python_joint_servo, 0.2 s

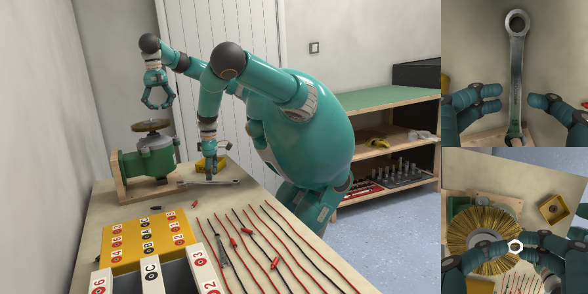R joints 141 46 -77 78 115 -105 -127, 504 -39 1090, 0 -1 -100, -97 -24 1, 11, tips 0 -15 128, 12 13 130, -12 12 130. L joints 146 56 -120 132 -85 51 164, 380 95 836, 7 -3 -100, 38 93 0, 30, tips 0 25 130, 12 -23 131, -12 -23 131. Torso joints 380. Base. Camera 613 1166 1282, -25 -92 -29, -95 29 -12
right.servo_j([2.453, 0.804, -1.344, 1.368, 2.008, -1.826, -2.220])
right.gripper.move(0.011)
right.move_thumb(0.000, -0.015, 0.128)
right.move_index(0.012, 0.013, 0.130)
right.move_middle(-0.012, 0.012, 0.130)
left.servo_j([2.541, 0.976, -2.091, 2.304, -1.483, 0.888, 2.866])
left.gripper.move(0.030)
left.move_thumb(0.000, 0.025, 0.130)
left.move_index(0.012, -0.023, 0.131)
left.move_middle(-0.012, -0.023, 0.131)
torso.move(0.380)
base.move(0.000, 0.000, 0.000)

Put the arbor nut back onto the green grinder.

right.servo_j([2.451, 0.687, -1.311, 1.215, 1.963, -1.864, -2.666])
right.gripper.move(0.000)
right.move_thumb(0.000, -0.011, 0.126)
right.move_index(0.012, 0.007, 0.127)
right.move_middle(-0.012, 0.006, 0.127)
left.servo_j([2.546, 0.979, -2.089, 2.305, -1.480, 0.890, 2.865])
left.move_thumb(0.000, 0.024, 0.130)
torso.move(0.379)
